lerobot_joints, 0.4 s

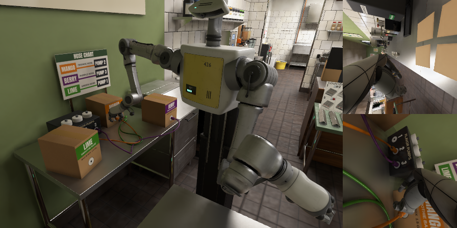R joints 18 100 -104 121 -18 -66 123, 231 -641 81, -21 -46 -86, 89 -46 3, 17, tips 15 27 134, 16 75 136, 7 47 79, -11 43 71. L joints 19 4 32 116 -72 -114 -7, 294 535 275, -69 14 -71, -19 -98 -1, 14, tips 15 -30 134, 17 -72 135, 7 -47 80, -11 -43 71. Torso joints 865. Base. Camera 826 559 709, -63 -66 -41, -73 68 2
{"right_j1.pos": 18.0, "right_j2.pos": 99.8, "right_j3.pos": -103.8, "right_j4.pos": 121.4, "right_j5.pos": -18.3, "right_j6.pos": -66.3, "right_j7.pos": 123.2, "right_grip.pos": 17, "right_thumb_x.pos": 14.7, "right_thumb_y.pos": 27.1, "right_thumb_z.pos": 133.9, "right_index_x.pos": 16.2, "right_index_y.pos": 74.7, "right_index_z.pos": 135.6, "right_middle_x.pos": 7.2, "right_middle_y.pos": 46.8, "right_middle_z.pos": 79.0, "right_ring_x.pos": -10.6, "right_ring_y.pos": 43.3, "right_ring_z.pos": 70.7, "left_j1.pos": 19.2, "left_j2.pos": 3.8, "left_j3.pos": 31.5, "left_j4.pos": 116.3, "left_j5.pos": -72.3, "left_j6.pos": -113.7, "left_j7.pos": -6.8, "left_grip.pos": 13, "left_thumb_x.pos": 15.1, "left_thumb_y.pos": -29.7, "left_thumb_z.pos": 134.0, "left_index_x.pos": 16.6, "left_index_y.pos": -71.9, "left_index_z.pos": 135.2, "left_middle_x.pos": 6.9, "left_middle_y.pos": -46.9, "left_middle_z.pos": 80.3, "left_ring_x.pos": -10.6, "left_ring_y.pos": -43.2, "left_ring_z.pos": 71.3, "t1.pos": 864.7, "forward.pos": 0.0, "left.pos": 0.0, "turn_left.pos": 0.0}

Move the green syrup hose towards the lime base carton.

{"right_j1.pos": 16.9, "right_j2.pos": 98.7, "right_j3.pos": -103.6, "right_j4.pos": 121.3, "right_j5.pos": -11.8, "right_j6.pos": -67.2, "right_j7.pos": 126.7, "right_grip.pos": 17, "right_thumb_x.pos": 14.7, "right_thumb_y.pos": 27.1, "right_thumb_z.pos": 133.9, "right_index_x.pos": 15.7, "right_index_y.pos": 74.3, "right_index_z.pos": 135.7, "right_middle_x.pos": 6.2, "right_middle_y.pos": 46.9, "right_middle_z.pos": 79.8, "right_ring_x.pos": -10.6, "right_ring_y.pos": 43.4, "right_ring_z.pos": 71.4, "left_j1.pos": 19.2, "left_j2.pos": 3.8, "left_j3.pos": 31.6, "left_j4.pos": 116.2, "left_j5.pos": -72.3, "left_j6.pos": -113.7, "left_j7.pos": -6.8, "left_grip.pos": 13, "left_thumb_x.pos": 15.4, "left_thumb_y.pos": -30.0, "left_thumb_z.pos": 134.0, "left_index_x.pos": 16.4, "left_index_y.pos": -72.1, "left_index_z.pos": 135.2, "left_middle_x.pos": 6.9, "left_middle_y.pos": -47.2, "left_middle_z.pos": 80.7, "left_ring_x.pos": -10.7, "left_ring_y.pos": -43.1, "left_ring_z.pos": 71.3, "t1.pos": 864.7, "forward.pos": 0.0, "left.pos": 0.0, "turn_left.pos": 0.0}
